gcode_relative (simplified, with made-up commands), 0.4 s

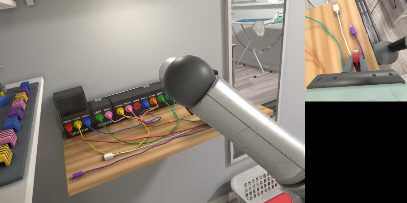R 464 -178 20, -26 -43 -87, -85 52 0, 19. Base. Camera -17 473 482, 72 -57 -40, -66 -73 -15

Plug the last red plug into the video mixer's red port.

G91 G1 X5.1 Y2.5 Z19.7 A0.4 B-0.1 C2.5 S0.0
